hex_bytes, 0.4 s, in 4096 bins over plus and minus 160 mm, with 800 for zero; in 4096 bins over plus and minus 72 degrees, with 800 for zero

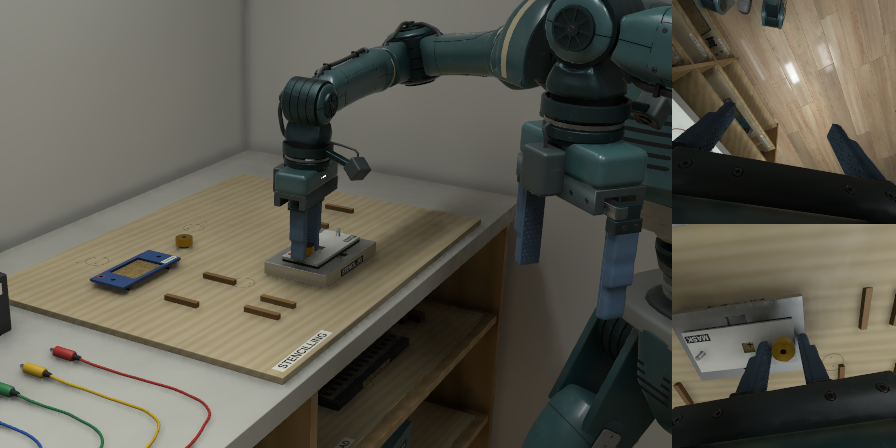R -31 513 1326, -1 100 0, -39 0 -92, 32. L 201 322 779, 0 100 0, 37 0 -93, 110. Base. Camera 567, 1 34 94, 100 -2 0

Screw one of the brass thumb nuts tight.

8098027FE7FB804273B4A800800800800800800000800800800
